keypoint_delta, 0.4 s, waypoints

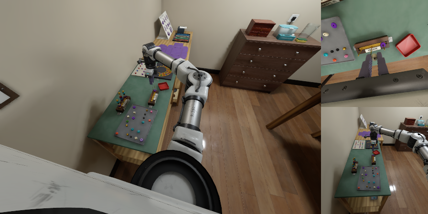R -64 499 624, -1 100 -1, 26 1 97, 15. Base. Camera 661, 0 79 62, 100 0 0

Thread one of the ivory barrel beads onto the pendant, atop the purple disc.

R516501527503500505500500496 B500500500
